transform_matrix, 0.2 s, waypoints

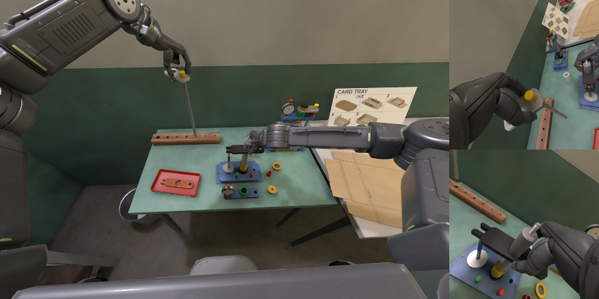R 535 -130 205, 4 21 -98, 100 -2 3, 35, tips 13 15 104, 19 62 105, 6 62 105, -8 35 47, -18 35 43. L 625 111 470, -1 0 -100, -70 72 0, 35, tips 13 -14 105, 19 -61 105, 6 -61 105, -8 -36 47, -18 -35 43. Base. Head -3 50. Camera 133 -4 685, 64 -3 -77, -5 -100 0
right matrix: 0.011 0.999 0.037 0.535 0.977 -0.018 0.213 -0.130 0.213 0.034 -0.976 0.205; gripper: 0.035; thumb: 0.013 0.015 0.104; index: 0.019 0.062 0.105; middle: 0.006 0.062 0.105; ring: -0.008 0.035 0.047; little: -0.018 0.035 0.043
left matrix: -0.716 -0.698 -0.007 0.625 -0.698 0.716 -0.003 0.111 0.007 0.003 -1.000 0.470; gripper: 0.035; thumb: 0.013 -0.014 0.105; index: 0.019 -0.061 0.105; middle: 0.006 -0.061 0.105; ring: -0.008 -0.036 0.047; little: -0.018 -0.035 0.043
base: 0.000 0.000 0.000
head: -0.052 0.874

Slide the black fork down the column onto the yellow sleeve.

right matrix: 0.000 0.999 0.043 0.535 0.975 -0.010 0.221 -0.130 0.221 0.042 -0.974 0.199; gripper: 0.020; thumb: 0.016 0.049 0.092; index: 0.018 0.044 0.100; middle: 0.005 0.045 0.099
left matrix: -0.716 -0.698 -0.007 0.624 -0.698 0.716 -0.002 0.111 0.007 0.003 -1.000 0.472; gripper: 0.020; thumb: 0.017 -0.053 0.090; index: 0.017 -0.042 0.099; middle: 0.005 -0.044 0.098
head: -0.051 0.874
